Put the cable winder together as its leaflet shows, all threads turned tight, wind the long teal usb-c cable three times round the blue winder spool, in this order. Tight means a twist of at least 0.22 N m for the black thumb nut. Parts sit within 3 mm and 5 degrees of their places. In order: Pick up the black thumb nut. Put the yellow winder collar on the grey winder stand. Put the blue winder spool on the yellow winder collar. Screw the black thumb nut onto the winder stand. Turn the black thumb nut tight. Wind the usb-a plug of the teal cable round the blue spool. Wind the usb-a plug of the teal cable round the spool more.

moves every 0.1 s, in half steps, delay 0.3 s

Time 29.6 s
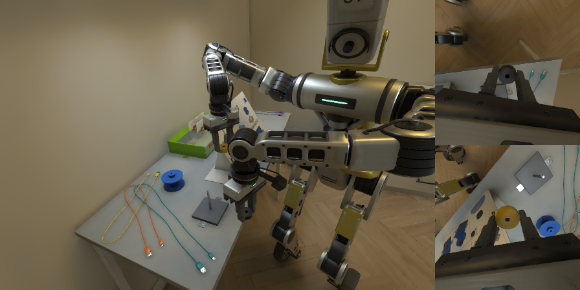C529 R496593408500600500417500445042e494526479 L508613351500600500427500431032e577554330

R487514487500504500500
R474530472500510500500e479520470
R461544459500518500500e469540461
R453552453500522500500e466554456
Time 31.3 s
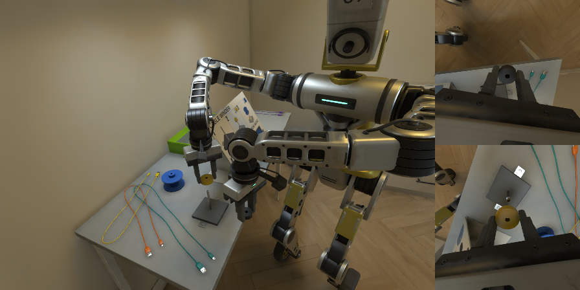C529 R479612391500600500405500468042e486537460 L508613351500600500427500431032e577554330

R500516490
R500512500
R500514500
R500512500
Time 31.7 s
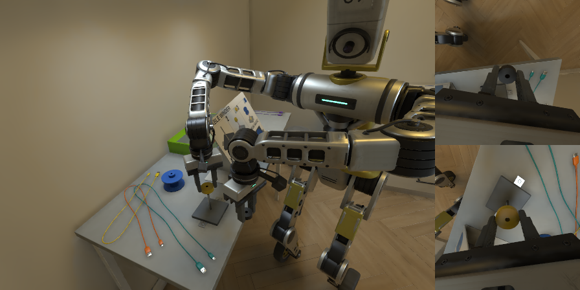C529 R479617385500600500405500468042e486539454 L508613351500600500427500431032e577554330

hold
hold
hold
R499504498502500496500
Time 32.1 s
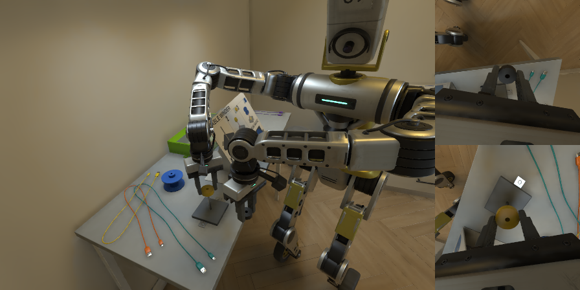C529 R479619385500600500405500468042e485540453 L508613351500600500427500431032e577554330

R497508500503500490500
R497512500
R497516500500500500500
R497518500499500506500
R500516500496500508500
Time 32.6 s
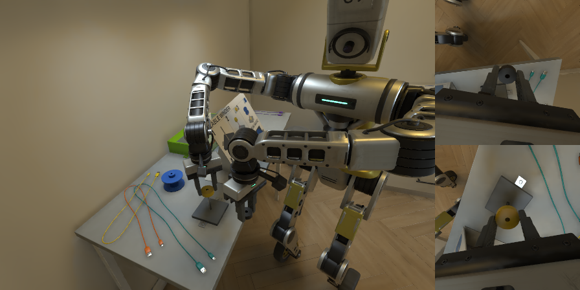C529 R479620385504600501405504468042e485541452 L508613351500600500427500431032e577554330

R500508500498500507500
hold
hold
hold
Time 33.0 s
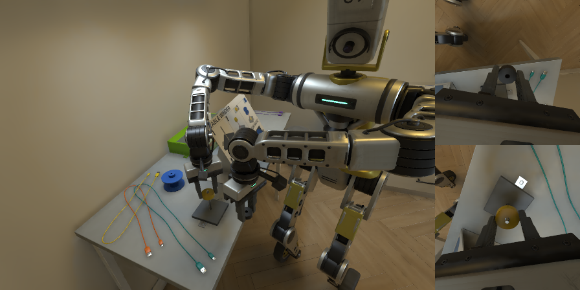C529 R479623385501600500405501468042e485543452 L508613351500600500427500431032e577554330

R500520500
R500540500
R500554500
R500556500
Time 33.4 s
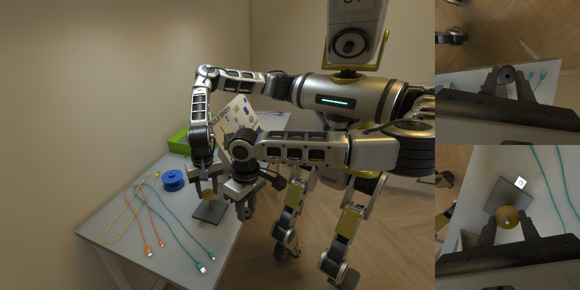C529 R479624385500600500405500468042e485542452 L508613351500600500427500431032e577554330

R500550500e495538496
R502536499
R500518500
hold
